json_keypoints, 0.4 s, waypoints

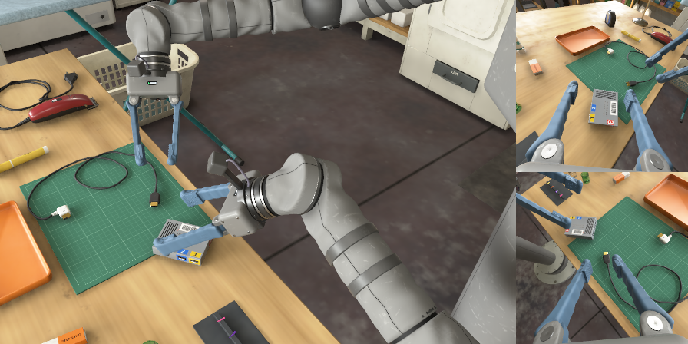R 618 -267 83, -2 62 -78, 100 2 -1, 42. L 559 -100 84, 80 -24 -55, -28 -96 2, 96. Camera 446 449 676, -2 -75 -66, -100 2 2
{"right": {"points": [620.6, -342.1, 176.5, 587.4, -267.8, 83.0, 649.4, -266.5, 82.7]}, "left": {"points": [462.5, -70.9, 149.2, 542.5, -155.9, 84.7, 575.1, -44.5, 82.8]}}

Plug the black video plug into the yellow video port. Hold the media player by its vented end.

{"right": {"points": [627.4, -332.4, 162.7, 595.0, -259.0, 68.3, 657.0, -257.6, 68.4]}, "left": {"points": [465.9, -90.3, 131.5, 543.9, -174.1, 63.1, 576.4, -62.7, 62.2]}}
